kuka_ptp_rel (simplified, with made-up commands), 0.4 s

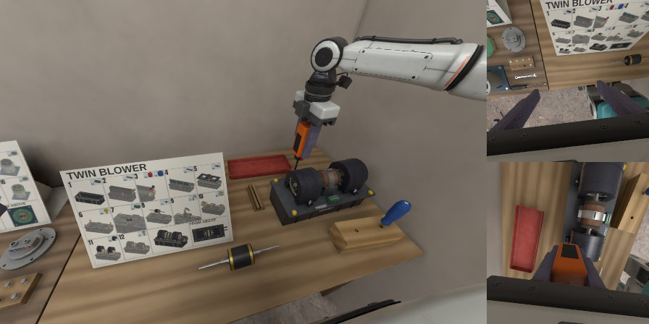R joints 115 49 -110 86 106 -90 123, 509 -306 242, 0 0 -100, -100 -2 0, 42. L joints 150 65 -113 112 -56 110 -132, 328 321 388, 0 0 -100, 0 -100 0, 128. Torso joints 406. Base. Camera 150 -20 562, 72 -19 -67, -25 -97 0

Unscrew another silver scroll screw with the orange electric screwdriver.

R: PTP_REL {A1 2.23, A2 -0.09, A3 1.47, A4 -1.79, A5 1.03, A6 -3.66, A7 -1.20}
R: GRIP(31.8)
L: PTP_REL {A1 0.26, A2 0.44, A3 0.07, A4 0.36, A5 0.03, A6 0.18, A7 0.09}
